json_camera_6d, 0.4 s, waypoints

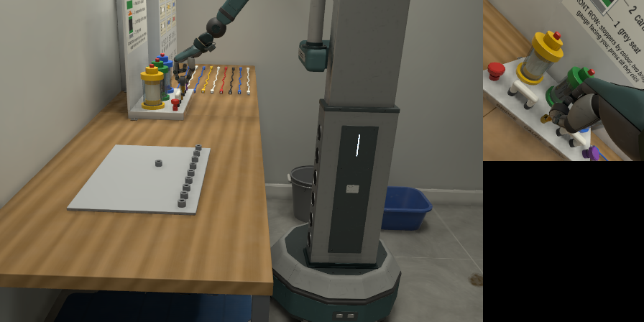R -226 -313 1888, -9 92 38, -100 -8 -4, 3, tips 16 35 124, 17 61 125, 7 45 63. Base. Camera 518, 3 -93 -37
{"arm": {"position": [-0.226, -0.313, 1.888], "rotation": [0.002, 0.378, -0.926, -0.996, -0.082, -0.036], "gripper": 0.003, "thumb": [0.016, 0.035, 0.124], "index": [0.017, 0.061, 0.125], "middle": [0.007, 0.045, 0.063]}, "base": [0.000, 0.000, 0.000]}

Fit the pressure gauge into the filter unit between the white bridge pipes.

{"arm": {"position": [-0.236, -0.312, 1.889], "rotation": [0.005, 0.380, -0.925, -0.996, -0.085, -0.041], "gripper": 0.000, "thumb": [0.021, 0.066, 0.108], "index": [0.021, 0.029, 0.109], "middle": [0.007, 0.045, 0.063]}, "base": [0.000, 0.000, 0.001]}
